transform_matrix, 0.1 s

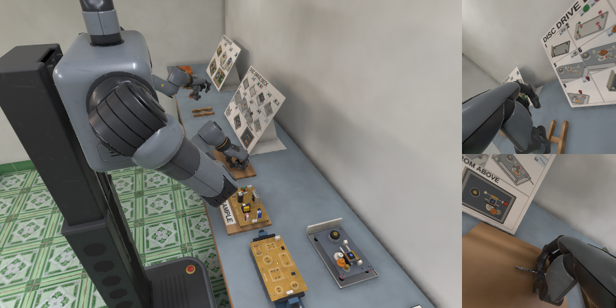R 408 169 9, 1 5 -100, 96 -27 0, 0, tips 17 38 107, 24 51 109, 6 44 71, -13 40 63. L 359 620 150, 20 28 -94, -74 -59 -33, 20, tips 17 -21 108, 26 -71 109, 6 -44 74, -13 -40 66. Base. Camera 132 -642 714, 23 77 -60, 96 -29 0
right matrix: 0.272 0.962 0.012 0.408 0.961 -0.272 0.048 0.169 0.049 -0.002 -0.999 0.009; gripper: 0.000; thumb: 0.017 0.038 0.107; index: 0.024 0.051 0.109; middle: 0.006 0.044 0.071; ring: -0.013 0.040 0.063
left matrix: 0.649 -0.735 0.197 0.359 -0.756 -0.592 0.280 0.620 -0.089 -0.331 -0.940 0.150; gripper: 0.020; thumb: 0.017 -0.021 0.108; index: 0.026 -0.071 0.109; middle: 0.006 -0.044 0.074; ring: -0.013 -0.040 0.066
base: 0.000 0.000 0.000

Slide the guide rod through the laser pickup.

right thumb: 0.018 0.041 0.106; index: 0.024 0.047 0.107; middle: 0.006 0.044 0.068; ring: -0.013 0.040 0.060
left thumb: 0.017 -0.022 0.108; middle: 0.006 -0.044 0.075; ring: -0.013 -0.041 0.066
